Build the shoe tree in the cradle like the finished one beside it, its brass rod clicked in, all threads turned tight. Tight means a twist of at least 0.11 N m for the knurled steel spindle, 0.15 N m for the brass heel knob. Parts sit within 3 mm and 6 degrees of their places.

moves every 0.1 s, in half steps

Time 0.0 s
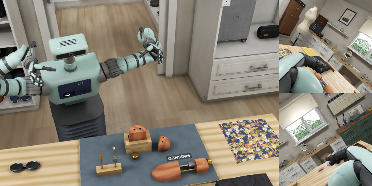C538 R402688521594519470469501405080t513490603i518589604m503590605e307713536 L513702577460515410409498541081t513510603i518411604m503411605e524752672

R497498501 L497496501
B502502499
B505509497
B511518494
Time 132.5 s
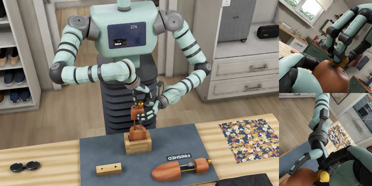C538 R501714507485599494597516517019t513524604i521556605m505558605e416683518 L498727508402504483483505598050t513491605i518429606m503429605e583729594

R500498502500582498500 Lt502484498
R500498502500556498500t502524491i497490497m499488496 Li499512499
Rt502522492 Li500511499
R500498502500506500500t502521492i498491497m500489496 Lt502485498
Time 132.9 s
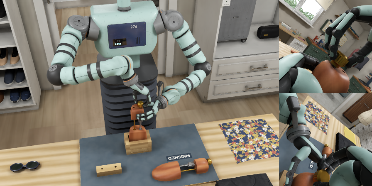C538 R501714507486599500596514475020t513524604i520556605m505557605e414685519 L498727508402504483483505598049t513491605i517429606m503429605e583729594

Ri499492497
Rt502520493 Lt502486498i500510499
Rt501510497i499496499m500495498
Rt499500500i499500500m499500500 Lt502487499i500509500m500507499
Rt499499500i499501500m499501500 Li500508500
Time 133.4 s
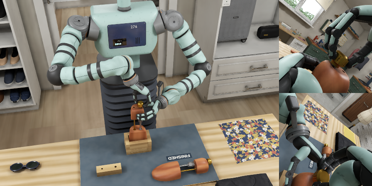C538 R501714507486599500596514474023t513522604i520557605m505558605e414684519 L498727507402504483483505598050t513491604i518429606m503429605e583729594

Rt500499500i500501500m499501500 Lt501488499
Rt500499500i500502500m500502500 Lt501487499
Rt500498500i500503500m500503500 Lt501486499i499510499
Rt500490500i500509500m500508500
Ri500507500
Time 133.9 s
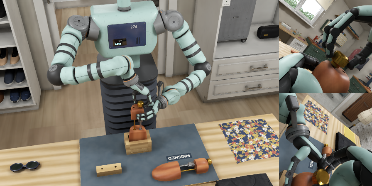C538 R501714507486599500596514474034t513516604i520563605m505564605e414684519 L498727507402504483483505598050t513491604i517429605m503429605e583729594

Rt500493500m500504500
Rt500498500 Li500508500
R497496504500484502500
R497496504500458502500 Lt501487499
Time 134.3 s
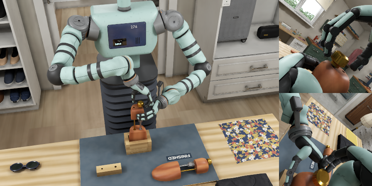C538 R501714507485599499598515484041t513512604i520566605m505567605e414684519 L498727508402504483483505598050t513491605i517429606m503429605e583729594

R500498502500430502500 Lt501486499m501507499
R500498502502406502500 Lt501485498i500510499
R499496504502394502500 Lt501484498
R499496504500392502500
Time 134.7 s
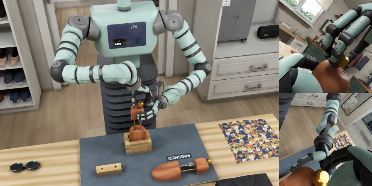C538 R501714506487599489584516552041t513512604i520566605m505567605e419679517 L498727507402504483483505598050t513491604i517429605m504429605e583729594

R500496502499390504500e560456493 Lt501485498
R497496504501390504500
R497496504501390504500 Lt501487499i500508500
R500498502500390502500
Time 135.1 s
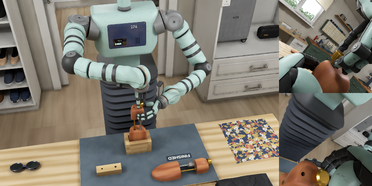C538 R501714506495599484526517595041t513512604i520566605m505566605e433668516 L498727507402504483483505598050t512491604i518429605m504429605e583729594

R500496502500390502500 Lt501488499i500507500m500506499
R497496504499390504500
R497496504499390504500 Lt502485499i499509500m500507499
R497496504500390502500 Li499510499
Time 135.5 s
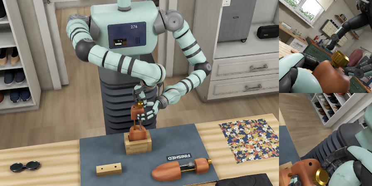C538 R502714506507599486446516582041t513512604i520566605m505566605e448655520 L498727508402504483483505598050t512492604i518429606m504429605e583729594

R498498502500390502500 Lt502484498
R496498501501390504500 Lm500508499
R496496501501390504500e512464514 Li500510499
R498496502500390502500
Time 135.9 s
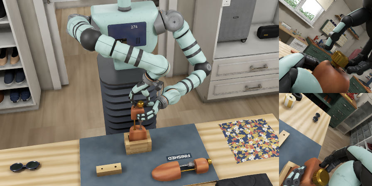C538 R502714506513599497401513503041t513512604i520566605m505566605e453645524 L498728508402504483483505598049t513491604i517429605m503429605e583730594

R497498504500392502500 Lt501486499i500509500m500507499
R496496501501392504500 Lt501487499i500508500
R498496502501392504500 Lt501488499m500506499
R498496502502392502500e456478494 Lt501487499
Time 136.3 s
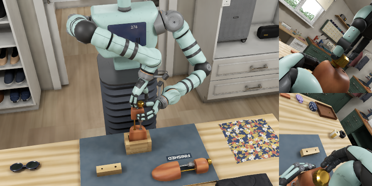C538 R502714507508599507432511428041t513512604i520566605m505566605e448637525 L498727508402504483483505598050t513491604i517429606m503429605e583730594

R498496502502392502500 Lt501485498i500509499m500507498
R497498504502394502500 Li500510499
R497498504502392502500 Lm500507499
R498496502502392502500e425510486
